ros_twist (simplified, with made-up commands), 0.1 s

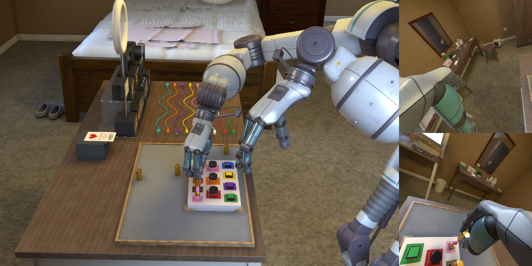R 743 -152 140, 3 2 -100, 78 62 4, 9, tips 22 43 153, 33 74 154, 9 71 154. L 749 258 431, 0 0 -100, -94 -34 0, 119, tips 22 14 152, 30 -130 154, 6 -130 154. Camera 1245 1067 962, -34 -82 -46, -93 38 2

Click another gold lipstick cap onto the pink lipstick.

right_twist: {linear: {x: -0.001, y: 0.007, z: -0.037}, angular: {x: 0.00, y: 0.00, z: 0.00}}
right_gripper: {position: 0.000}
right_thumb: {thumb_x: 0.000, thumb_y: 0.000, thumb_z: 0.000}
right_index: {index_x: 0.000, index_y: 0.000, index_z: 0.000}
right_middle: {middle_x: 0.000, middle_y: 0.000, middle_z: 0.000}
left_twist: {linear: {x: 0.000, y: 0.000, z: 0.000}, angular: {x: 0.00, y: 0.00, z: 0.00}}
left_gripper: {position: 0.119}
left_thumb: {thumb_x: 0.000, thumb_y: 0.000, thumb_z: 0.000}
left_index: {index_x: 0.000, index_y: 0.000, index_z: 0.000}
left_middle: {middle_x: 0.000, middle_y: 0.000, middle_z: 0.000}
